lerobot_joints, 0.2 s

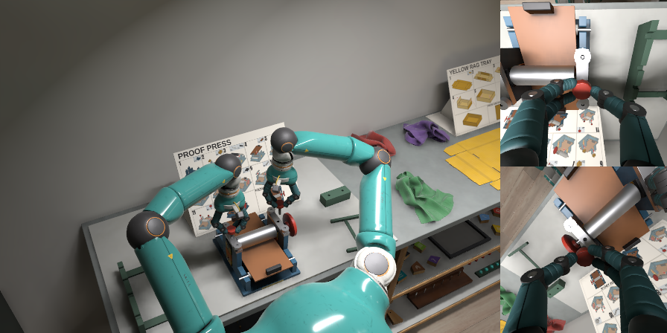R joints 133 74 -65 108 -61 109 -152, 427 -182 226, 1 -1 -100, 73 68 0, 17, tips 0 -18 144, 12 14 145, -12 20 146. L joints 155 43 -99 89 -50 84 151, 450 -17 185, -1 1 -100, 18 98 0, 18, tips 0 18 144, 12 -18 146, -12 -18 146. Torso joints 375. Base. Camera -371 443 1177, 65 -42 -63, -54 -84 0
{"right_j1.pos": 132.9, "right_j2.pos": 73.9, "right_j3.pos": -64.8, "right_j4.pos": 107.8, "right_j5.pos": -60.9, "right_j6.pos": 109.0, "right_j7.pos": -152.4, "right_grip.pos": 14, "right_thumb_x.pos": 0.0, "right_thumb_y.pos": -17.5, "right_thumb_z.pos": 144.2, "right_index_x.pos": 11.5, "right_index_y.pos": 14.1, "right_index_z.pos": 145.3, "right_middle_x.pos": -11.5, "right_middle_y.pos": 19.7, "right_middle_z.pos": 146.4, "left_j1.pos": 155.5, "left_j2.pos": 42.5, "left_j3.pos": -99.4, "left_j4.pos": 89.4, "left_j5.pos": -49.7, "left_j6.pos": 84.2, "left_j7.pos": 151.1, "left_grip.pos": 15, "left_thumb_x.pos": 0.0, "left_thumb_y.pos": 17.7, "left_thumb_z.pos": 144.5, "left_index_x.pos": 11.5, "left_index_y.pos": -17.5, "left_index_z.pos": 145.9, "left_middle_x.pos": -11.5, "left_middle_y.pos": -18.1, "left_middle_z.pos": 145.9, "t1.pos": 375.4, "forward.pos": 0.0, "left.pos": 0.0, "turn_left.pos": 0.0}

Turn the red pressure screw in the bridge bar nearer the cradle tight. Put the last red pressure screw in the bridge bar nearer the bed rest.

{"right_j1.pos": 131.0, "right_j2.pos": 74.5, "right_j3.pos": -66.0, "right_j4.pos": 110.4, "right_j5.pos": -62.0, "right_j6.pos": 106.0, "right_j7.pos": -155.3, "right_grip.pos": 2, "right_thumb_x.pos": 0.0, "right_thumb_y.pos": -0.2, "right_thumb_z.pos": 137.0, "right_index_x.pos": 11.5, "right_index_y.pos": 4.9, "right_index_z.pos": 141.9, "right_middle_x.pos": -11.5, "right_middle_y.pos": 1.5, "right_middle_z.pos": 140.1, "left_j1.pos": 155.4, "left_j2.pos": 42.5, "left_j3.pos": -99.5, "left_j4.pos": 89.4, "left_j5.pos": -49.8, "left_j6.pos": 84.2, "left_j7.pos": 151.1, "left_grip.pos": 3, "left_thumb_x.pos": 0.0, "left_thumb_y.pos": -9.1, "left_thumb_z.pos": 130.6, "left_index_x.pos": 11.5, "left_index_y.pos": 4.3, "left_index_z.pos": 136.9, "left_middle_x.pos": -11.5, "left_middle_y.pos": 3.8, "left_middle_z.pos": 136.9, "t1.pos": 375.8, "forward.pos": 0.1, "left.pos": 0.0, "turn_left.pos": 0.0}
